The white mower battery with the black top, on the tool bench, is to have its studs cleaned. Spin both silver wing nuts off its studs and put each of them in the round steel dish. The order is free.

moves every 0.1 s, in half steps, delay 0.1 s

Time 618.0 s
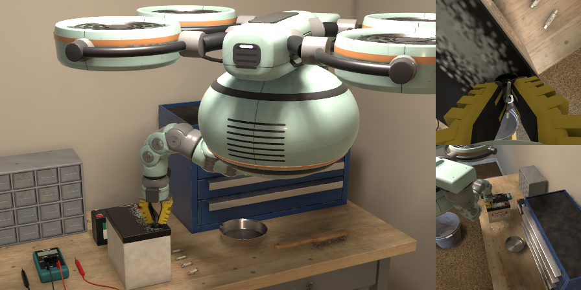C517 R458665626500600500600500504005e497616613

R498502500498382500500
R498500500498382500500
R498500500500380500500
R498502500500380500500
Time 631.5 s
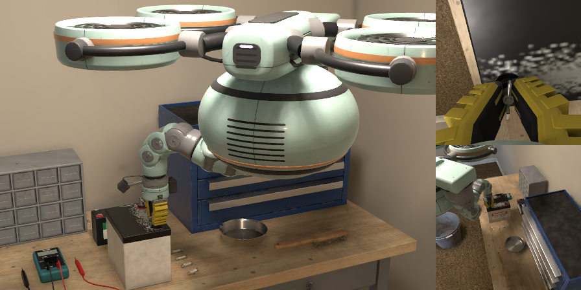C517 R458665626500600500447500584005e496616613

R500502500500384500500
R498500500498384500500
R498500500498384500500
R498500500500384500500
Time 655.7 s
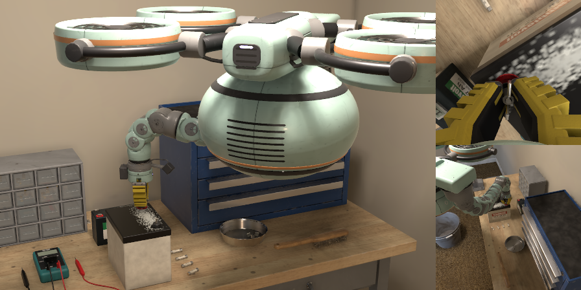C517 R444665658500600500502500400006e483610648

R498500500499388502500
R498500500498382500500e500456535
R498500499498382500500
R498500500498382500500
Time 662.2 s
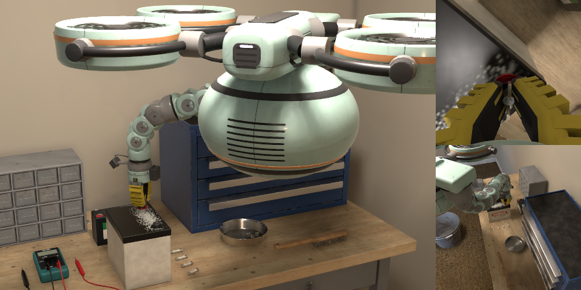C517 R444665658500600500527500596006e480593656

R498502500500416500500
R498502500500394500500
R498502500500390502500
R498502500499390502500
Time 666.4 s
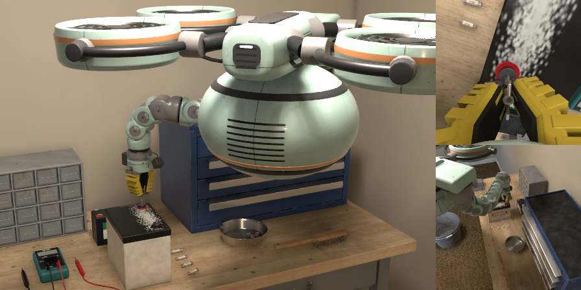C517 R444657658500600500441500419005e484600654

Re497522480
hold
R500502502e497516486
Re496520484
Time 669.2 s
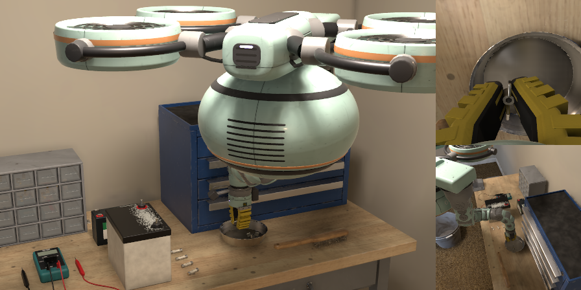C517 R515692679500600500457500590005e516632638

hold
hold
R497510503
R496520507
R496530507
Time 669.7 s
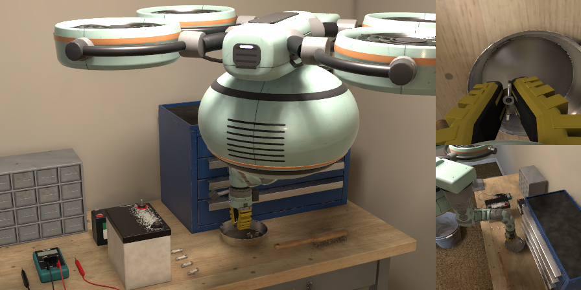C517 R515693680501600501457500590005e516633639

R497538507500500502500
R497536503
R498528500
R500518500
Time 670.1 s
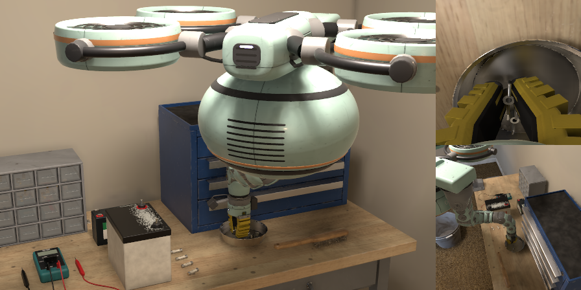C517 R514701681500600500457500590005e518637641

R500512498498500500511
R500506498
hold
hold
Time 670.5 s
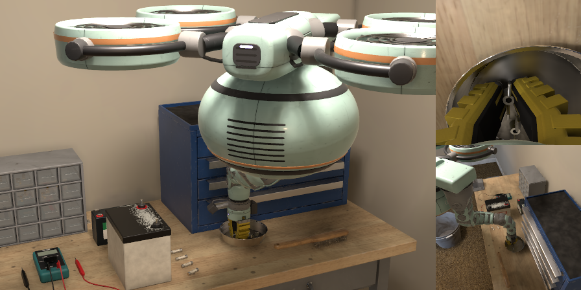C517 R514704681500600499457501590005e519638642

hold
hold
hold
hold
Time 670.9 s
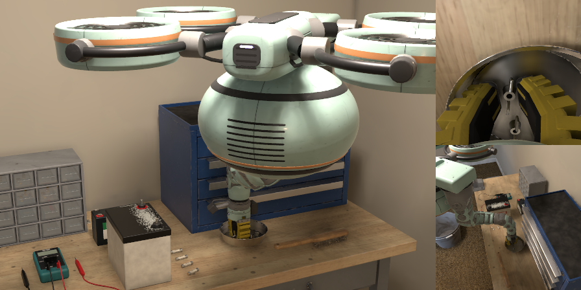C517 R514703681500600499457500590019e519638642

R501488498
R503470497500500500534
R507446496502500500500
R516426498
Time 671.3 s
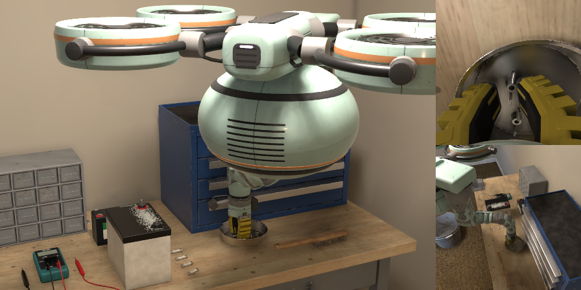C517 R515699680500600500457500590019e518637641

R533418501
R545420506e496462507
R545436508e493464516
R539454509e494470520
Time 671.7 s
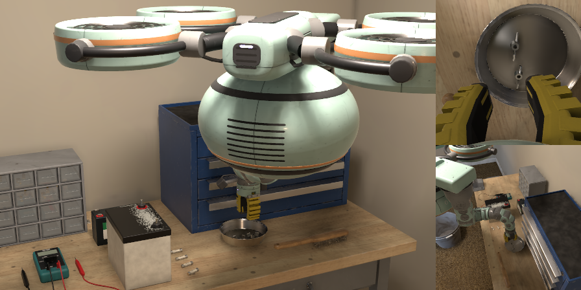C517 R522682681499600501457499590039e517630639

R528470506e496480517
R519482504e497486513
R511492502
hold
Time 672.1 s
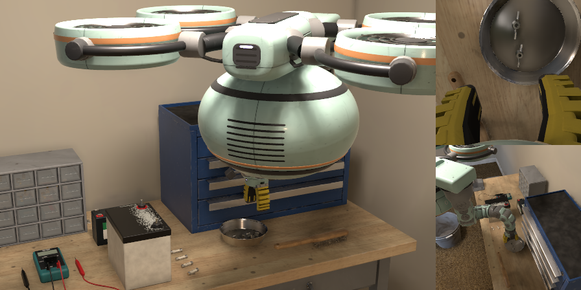C517 R528676682500600500457500590054e516625642

hold
hold
hold
hold
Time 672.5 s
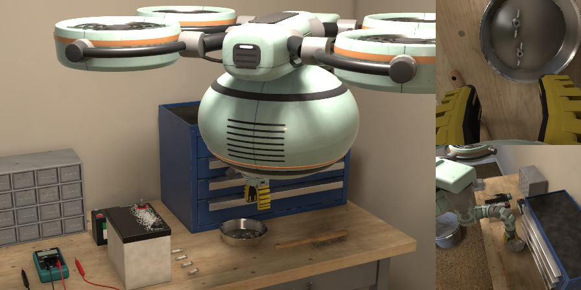C517 R528676682500600500457500590054e516624642

hold
hold
hold
hold
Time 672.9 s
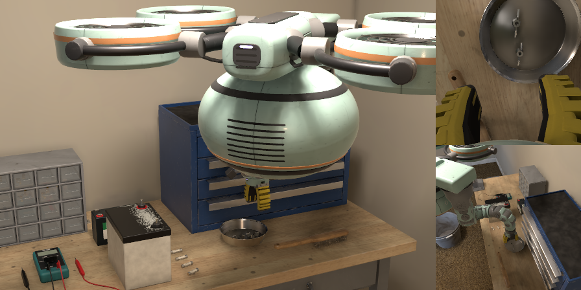C517 R528676682500600500457500590054e516624642

done
